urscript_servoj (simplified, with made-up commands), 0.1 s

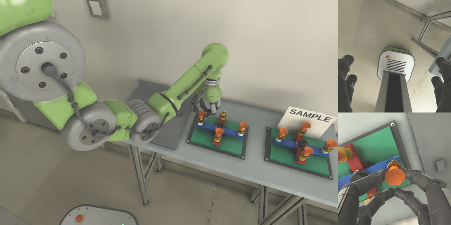R joints 39 9 27 75 123 144 25, 431 -483 93, 0 1 -100, 51 86 0, 13, tips 18 -14 147, 18 15 147, -18 5 146, -18 -7 146. L joints -17 -34 82 66 117 151 -126, 415 94 168, 0 0 -100, 17 -98 0, 126, tips 18 74 147, 18 -74 147, -18 -74 147, -18 74 147. Torso joints 817. Base. Camera -157 -431 721, 67 10 -74, 15 -99 0
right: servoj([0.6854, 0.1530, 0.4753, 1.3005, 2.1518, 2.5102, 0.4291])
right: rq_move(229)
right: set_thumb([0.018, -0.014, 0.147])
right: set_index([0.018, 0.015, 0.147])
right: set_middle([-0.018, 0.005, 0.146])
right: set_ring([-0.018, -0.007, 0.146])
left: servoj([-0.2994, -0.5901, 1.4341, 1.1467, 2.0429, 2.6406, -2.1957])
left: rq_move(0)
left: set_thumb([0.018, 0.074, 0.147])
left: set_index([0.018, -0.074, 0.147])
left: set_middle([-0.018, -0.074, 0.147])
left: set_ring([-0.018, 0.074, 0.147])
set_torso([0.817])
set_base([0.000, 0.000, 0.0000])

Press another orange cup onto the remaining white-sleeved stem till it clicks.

right: servoj([0.6855, 0.1528, 0.4697, 1.3028, 2.1574, 2.5017, 0.4352])
right: rq_move(255)
right: set_thumb([0.018, -0.008, 0.144])
right: set_index([0.018, 0.005, 0.143])
right: set_middle([-0.018, -0.002, 0.143])
right: set_ring([-0.018, 0.001, 0.143])
left: servoj([-0.3003, -0.5890, 1.4339, 1.1455, 2.0424, 2.6409, -2.1952])
set_base([0.000, 0.000, -0.0001])
